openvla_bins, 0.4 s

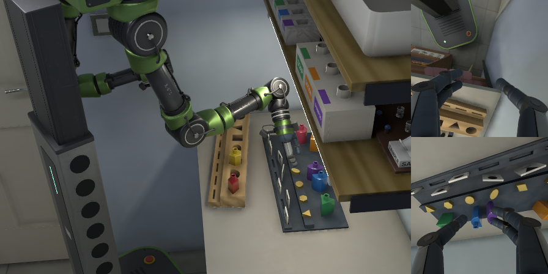R 299 66 1894, 36 80 48, 15 -55 82, 43, tips 0 -30 145, 12 30 147, -12 29 146. L -157 -110 2159, 5 81 59, -19 -57 80, 60, tips 0 39 145, 12 -38 146, -12 -38 146. Base. Camera 2108, -5 -81 -59

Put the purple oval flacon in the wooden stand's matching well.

170 125 141 132 171 142 87 128 128 128 128 128 128 128 128 128 128 128 128 128 128 128 121 128 128 128 128 128 128 128 128 128 128 128 128
